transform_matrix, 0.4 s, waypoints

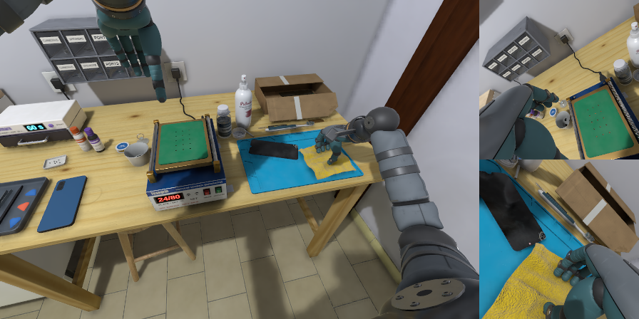R 452 -473 773, -1 -5 -100, 99 -14 0, 40, tips 15 20 124, 21 75 125, 4 76 125, -12 75 122, -28 77 109. L 528 -42 1060, 0 0 -100, -100 0 0, 96, tips 15 12 123, 21 -106 124, 4 -106 125, -13 -107 122, -28 -104 102. Camera 129 -35 1224, 65 -28 -71, -40 -92 0
right matrix: 0.138 0.990 -0.008 0.452 0.989 -0.138 -0.047 -0.473 -0.047 -0.001 -0.999 0.773; gripper: 0.040; thumb: 0.015 0.020 0.124; index: 0.021 0.075 0.125; middle: 0.004 0.076 0.125; ring: -0.012 0.075 0.122; little: -0.028 0.077 0.109
left matrix: -0.001 -1.000 -0.002 0.528 -1.000 0.001 0.002 -0.042 -0.002 0.002 -1.000 1.060; gripper: 0.096; thumb: 0.015 0.012 0.123; index: 0.021 -0.106 0.124; middle: 0.004 -0.106 0.125; ring: -0.013 -0.107 0.122; little: -0.028 -0.104 0.102

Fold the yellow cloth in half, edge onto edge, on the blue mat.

right matrix: 0.138 0.990 -0.007 0.452 0.989 -0.138 -0.047 -0.473 -0.047 -0.001 -0.999 0.770; gripper: 0.032; thumb: 0.015 0.025 0.124; index: 0.021 0.071 0.125; middle: 0.004 0.072 0.125; ring: -0.012 0.071 0.122; little: -0.028 0.073 0.109
left matrix: -0.001 -1.000 -0.001 0.528 -1.000 0.001 0.001 -0.042 -0.001 0.001 -1.000 1.061
